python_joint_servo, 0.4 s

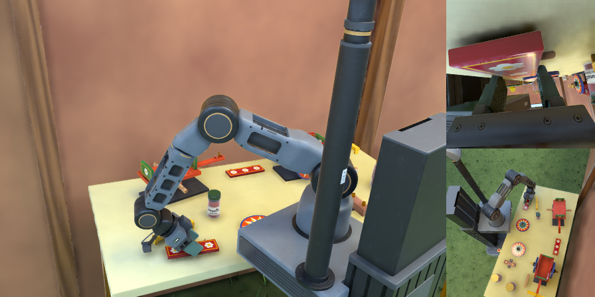R joints -49 59 94 -15 70 -8, 323 235 782, -24 -66 -71, 93 -36 2, 47. Torso joints 507. Base. Camera -498 811 1585, 70 -57 -44, -62 -79 4
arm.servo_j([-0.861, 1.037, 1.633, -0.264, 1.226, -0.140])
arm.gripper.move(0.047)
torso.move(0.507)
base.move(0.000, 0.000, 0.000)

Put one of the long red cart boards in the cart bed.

arm.servo_j([-0.862, 0.848, 1.795, -0.253, 1.034, 0.118])
arm.gripper.move(0.037)
